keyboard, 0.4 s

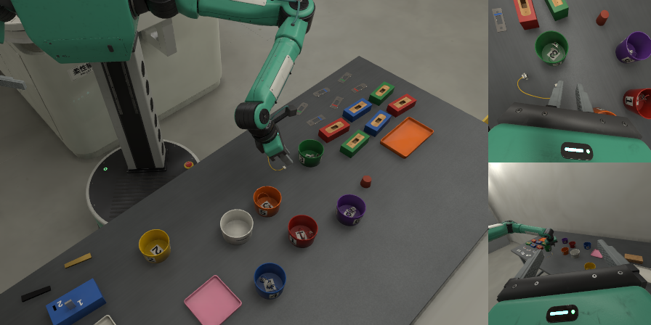R -532 596 685, 98 7 -18, -18 -1 -98, 110. L 113 921 799, 49 87 7, 17 -2 -99, 26. Camera 1010, -1 76 65, 100 1 0

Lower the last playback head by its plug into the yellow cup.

L> d1 f31 w27 q17 j1
